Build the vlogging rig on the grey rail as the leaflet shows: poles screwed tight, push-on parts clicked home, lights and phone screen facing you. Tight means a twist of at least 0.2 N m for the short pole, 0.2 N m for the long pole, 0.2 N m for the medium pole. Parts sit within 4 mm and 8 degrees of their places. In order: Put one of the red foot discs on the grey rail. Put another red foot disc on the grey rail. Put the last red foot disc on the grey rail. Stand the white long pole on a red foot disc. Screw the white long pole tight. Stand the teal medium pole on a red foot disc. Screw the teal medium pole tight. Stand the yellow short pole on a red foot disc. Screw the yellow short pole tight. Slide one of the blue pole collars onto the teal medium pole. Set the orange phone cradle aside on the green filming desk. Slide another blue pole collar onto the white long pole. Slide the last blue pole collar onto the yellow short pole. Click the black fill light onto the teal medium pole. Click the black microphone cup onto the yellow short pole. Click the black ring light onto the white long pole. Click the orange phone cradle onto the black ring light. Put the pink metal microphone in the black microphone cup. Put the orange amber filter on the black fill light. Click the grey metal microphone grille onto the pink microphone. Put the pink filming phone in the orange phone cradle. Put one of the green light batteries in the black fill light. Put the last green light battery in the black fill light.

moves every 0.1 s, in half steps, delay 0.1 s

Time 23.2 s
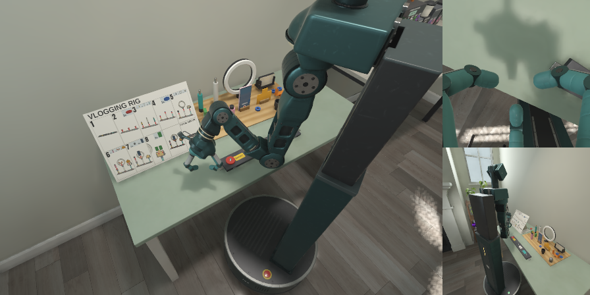C549 R480684385499600500585501552048t500468637i528516637m472516637e544672389

B533500500
B520500500
B507500498
B500500489
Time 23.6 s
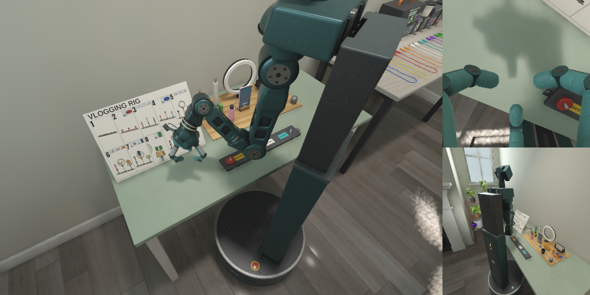C549 R467684394499600499585501552048t500468637i528516637m472516637e531672398

B499500474
B500500458
R497502504500502500500 B500500445
B500500436
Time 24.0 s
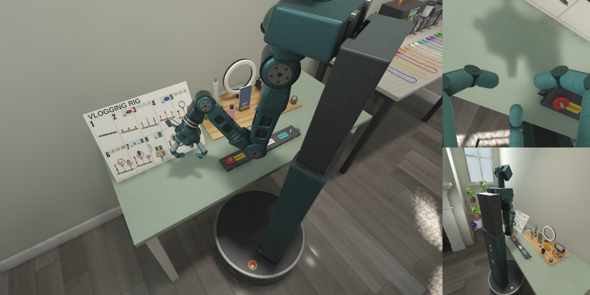C549 R469684400498600500589501546048t500468637i528516637m472516637e532672400

R501500502 B500500431
B500500432
B500500435
B500500442
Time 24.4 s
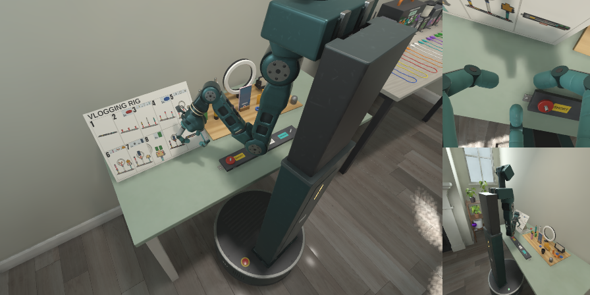C549 R474684418499600500596501527048t500468637i528516637m472516637e536672404

B500500453
B500500468
B500500484
R500498497
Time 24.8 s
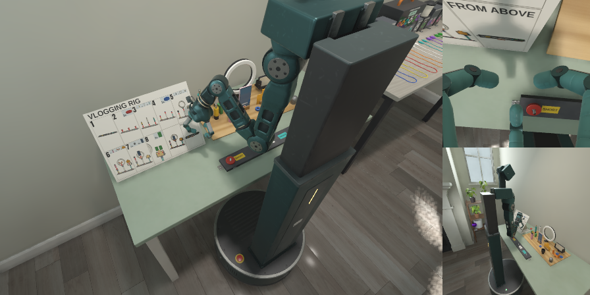C549 R479684429499600500599501512048t500468637i528516637m472516637e539672407

hold
R498500499
hold
hold
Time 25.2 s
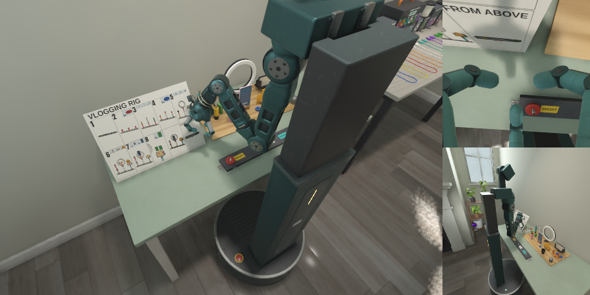C549 R479684429499600501599501511048t500468637i528516637m472516637e539672407

R503500503
R513498516496504499500
R527496533493508499500
R538492554490514502500
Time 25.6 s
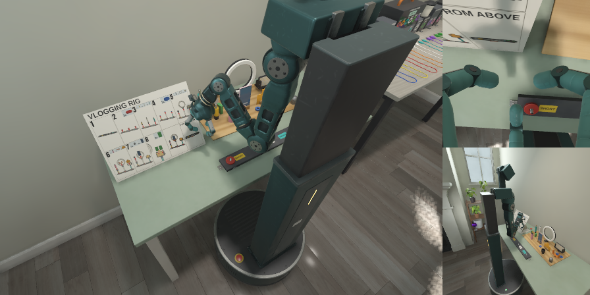C549 R481684432499600498600501509048t500468637i528516637m472516637e539672407

R547486569492520503500
R543480576495526503500
R532476580497530503500
R506474582502532501500
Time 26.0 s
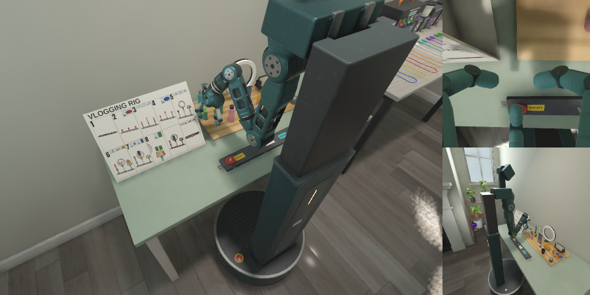C549 R490680447495600493600504492048t500468637i528516637m472516637e538672412

R482472582504532498500
R465472581507530495500
R455472577505528494500
R450474571505528494500
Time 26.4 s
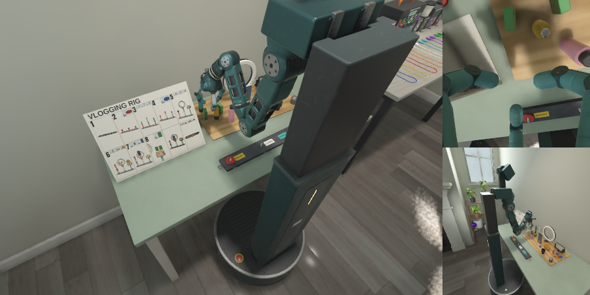C549 R485674467496600497594503467048t500468637i528516637m472516637e528667428

R452476562505524494500
R461482548504518495500
R473488535503514497500
R487494518
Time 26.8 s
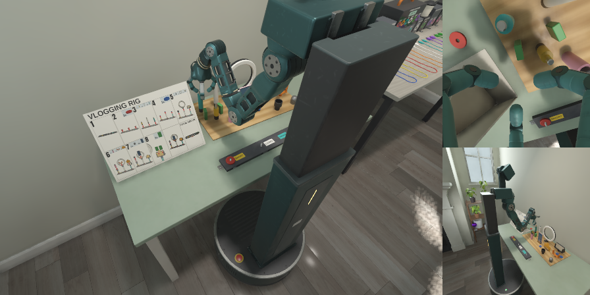C549 R477670477500600499589500454048t500468637i528516637m472516637e520662435

R496496505
hold
hold
R487496512500484503500
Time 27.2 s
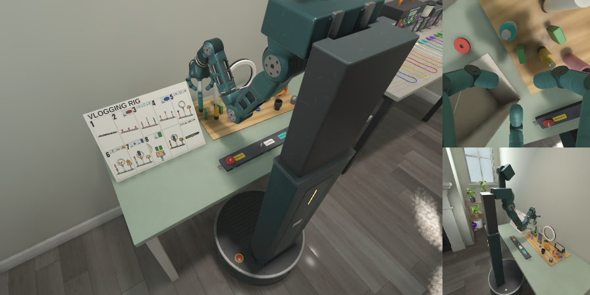C549 R476669479500600500588500452048t500468637i528516637m472516637e518661436

R469492524502464507500
R456496530505446512500
R447506531507434516500
R448526527509430518500
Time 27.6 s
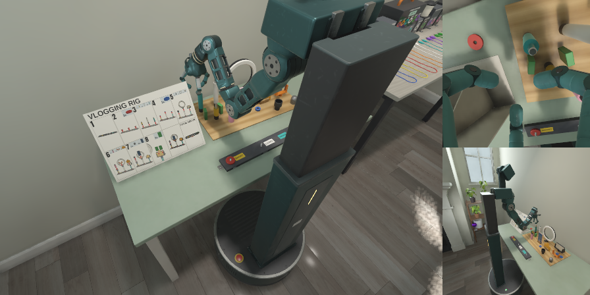C549 R468668484493600501598507482048t500468637i528516637m472516637e517658441

R450546518510430519500
R449568501510432513500
R442582488509434505500
R436588480507432495500
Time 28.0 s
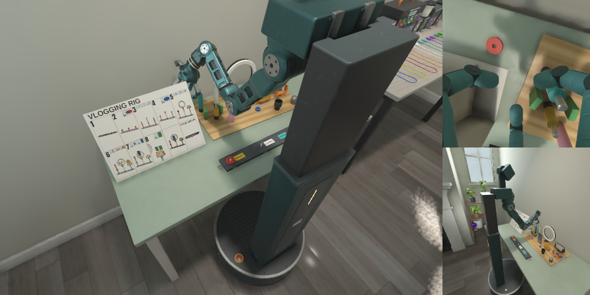C549 R456680486482598501593516534048t500468637i528516637m472516637e517657444

R436584480505432491500
R445574482502442488500
R454564487502452488500
R465554491501464493500
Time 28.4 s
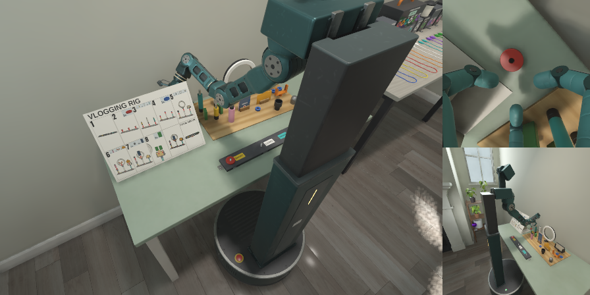C549 R443698482490599497568509573048t500468637i528516637m472516637e506649447

R481546494501480496500
R493534496500492497500
R498516499
hold
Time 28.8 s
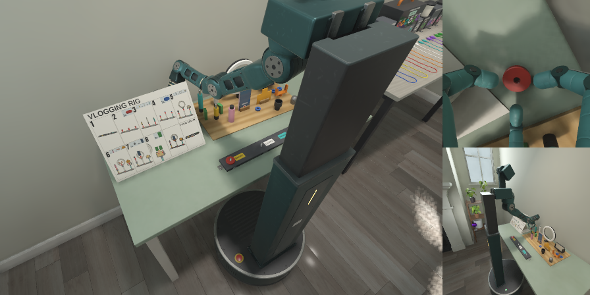C549 R439706481495600496557507582048t500468637i528516637m472516637e498641451

hold
R500512500
R503522500
R502520501
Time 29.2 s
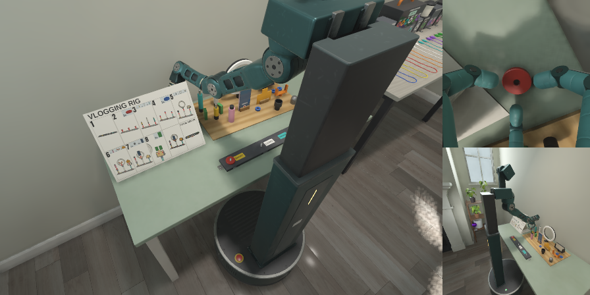C549 R439708481494600496558507581048t500468637i528516637m472516637e498640451

R499514502502502501500
R498512499
R500512497
R500506500
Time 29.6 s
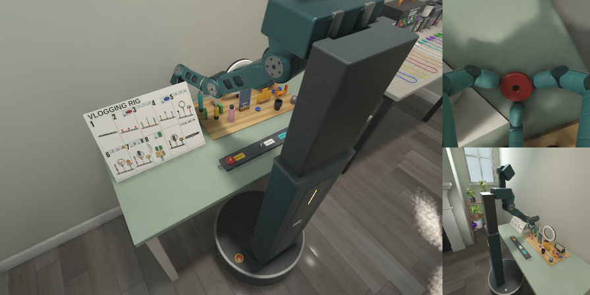C549 R439712481494600496558507581048t500468637i528516637m472516637e498640451

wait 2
Rt500502499i497499500m502499499
Rt500505499i496497500m504498499
Rt500504499
Rt500503500i496497500m505497500
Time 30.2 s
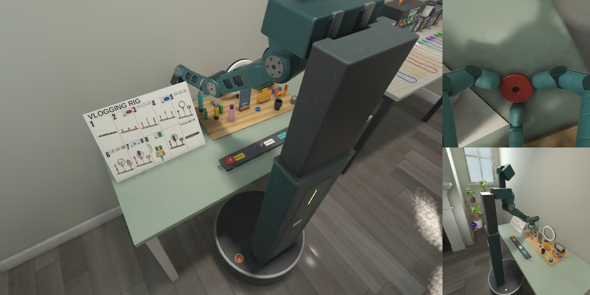C549 R439712481494600496558507581044t500470637i526515637m473516637e498640451

Rt500506500i496497500m504497500
Rt500505500i496497500m504497500
Rt500501500i498499500m505497500
Rt500500498i497498498m503498498
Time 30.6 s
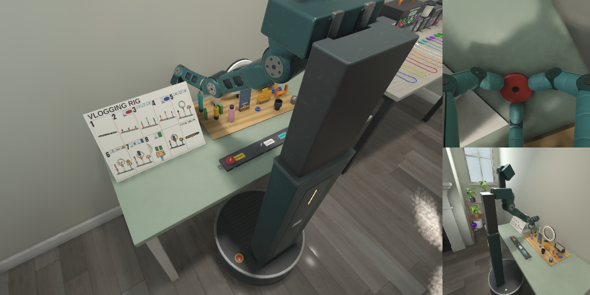C549 R439712481494600496558507581035t500474637i522513637m477513637e498640451

Rt500502497i495497496m504497496
Rm503498497
Ri496497497
R500492500i496497498
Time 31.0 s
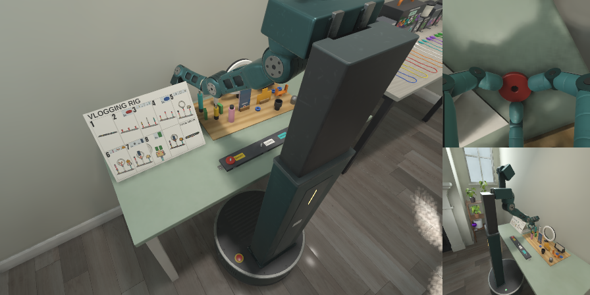C549 R439712481494600496558507581035t500473636i522512636m479512636e498640451

R500486500
R502484501i496497498
R502486501
R501492498
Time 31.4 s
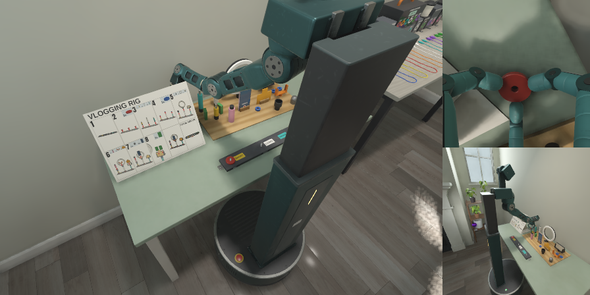C549 R439710481494600497558506581035t500473636i522512636m479512636e498641451

R500496500
hold
hold
R513480506503506503500t500504498i495496497m503497498
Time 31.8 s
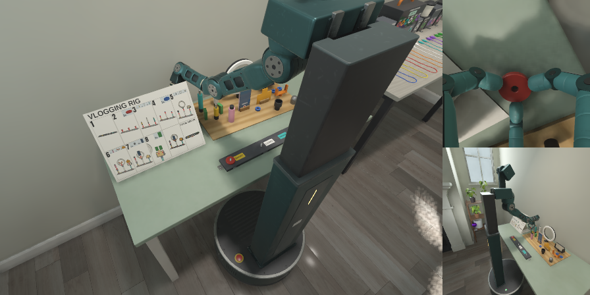C549 R439708481494600496558507581035t500473636i522512636m479512636e499641451

R527458515509512505500t500506497i493495496m506496497
R543438521513520506500i493494495m506496497
R550424524515526507500i493494495m506496497
R552414526515528507500i493494495m506496497
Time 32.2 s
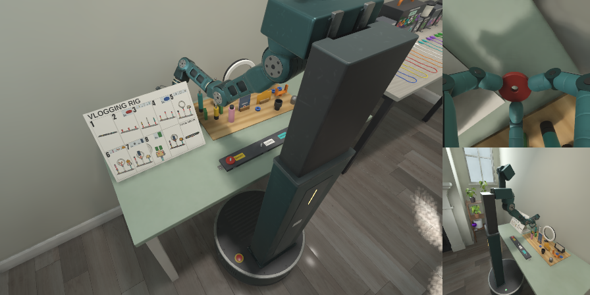C549 R445700484491600503565504576035t500473636i522512636m479512636e506649447

R549408529512530505500i493494496m506496497
R549406529507534504500i493494496m506496497
R550408527504536501500i493494496m506496497
R562422532504540501500i493494496m506496497
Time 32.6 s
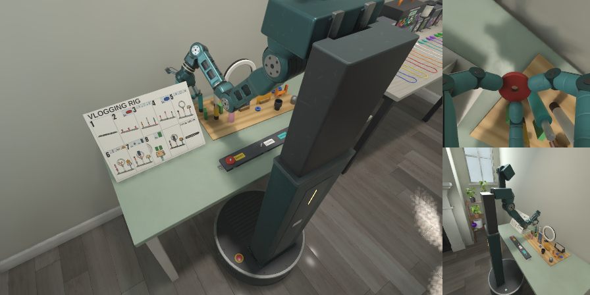C549 R456680490488598515581501559035t500473636i522512636m479512636e513654446

R577438542503544503500i493494495m506495497
R587452543502548504500i493493495m506495497
R591456541502554504500i493493495m506495497
R597464525500556506500i493493495m506495496
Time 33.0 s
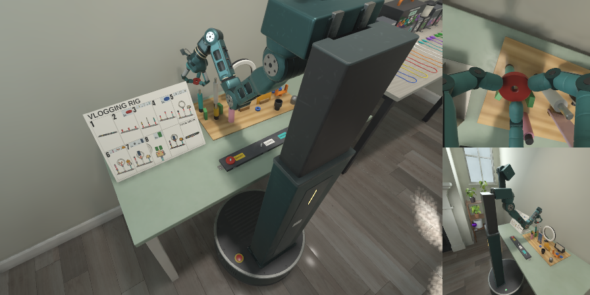C549 R472666499491597520596503529034t500473636i521512636m479512636e518654449

R601474505500556506500i493493495m506495496
R605492487500550506500t500507497i493493495m505495496
R604510476499542507500i493493495m505495496
R603522469498536509500i493493495m505495496
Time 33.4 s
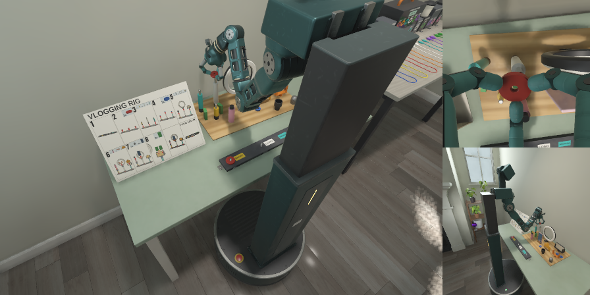C549 R494660501495597523599508488034t500473636i521512636m479512636e529658448

R601526465496530507500i493493495m505495496
R599528461495526506500i493493495m505495496
R599528458495526506500t500507496i493493495m505495497
R596532458495526506500i493493495m505495497
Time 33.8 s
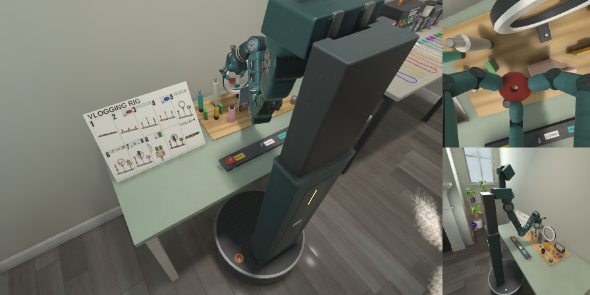C549 R517665493494597522593514465034t500473637i521512636m479512636e541666436

R596534458495526503500i493493495m505495497
R594536457493526502500i493493495m505495497
R593538456493528502500i493493495m505495497
R593538453493530502500i493493495m505495497
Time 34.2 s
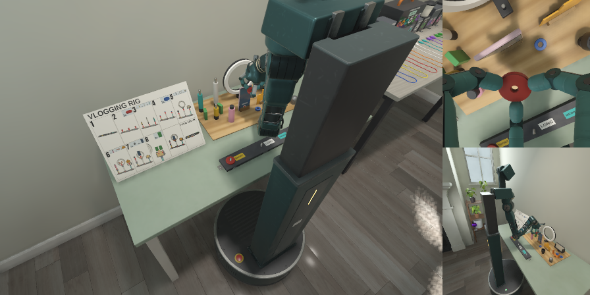C549 R538673484494598520583516446034t500473637i521512636m479512636e548670422

R591536452493530502500i493493495m505495497
R589536447494532500500i493493495m505495497
R588536446493536499500i494492495m505495497
R586536445493536499500i494492495m504495497
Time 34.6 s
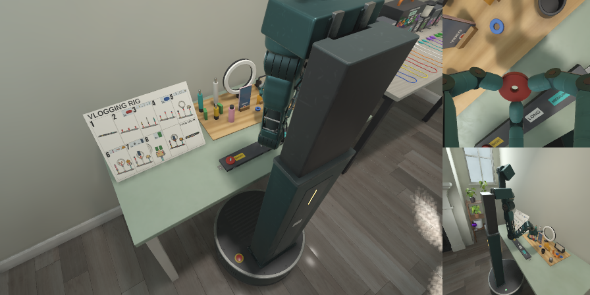C549 R558681473495598517568515428034t500473637i521512636m479512636e548672409

R586536442491534498500i494492495m504495497
R581536443490528499500i494492495m504495497
R572532446489522501500i494492495m504495497
R552530460489514501500i494492495m504495497
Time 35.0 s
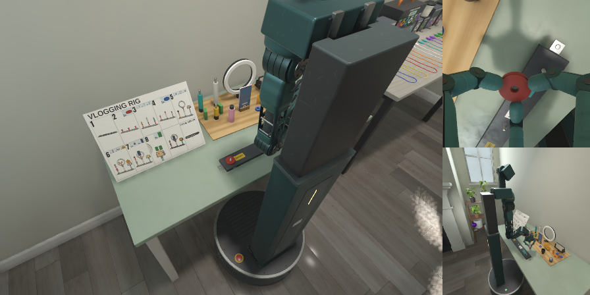C549 R577688460498599512547511413034t500473637i521512636m479512636e545672403

R529526478492504501500i494492495m504495497
R513514490494500500500i494492495m504495497
R504504498i494492495m504495497
Ri494492495m504495497
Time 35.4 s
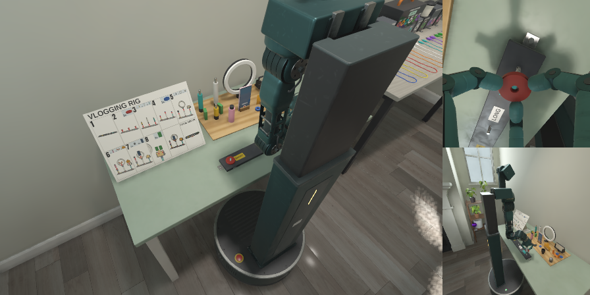C549 R584694453497600506542507409034t500473637i521512636m479512636e546672404

Ri494492495m504495498
R500502500i494492495m504495498
R501514498i494492495m504495498
R500530497499500502500i494492495m504495497
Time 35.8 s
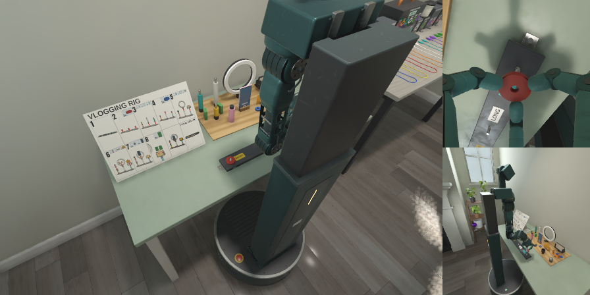C549 R585694453497600506542506409034t500473637i521512636m479512637e546672404

R500536497i494492495m504495497
R500534497i494492495m504495497
R501526498i494492495m504495497
R500516500i494492495m503495497
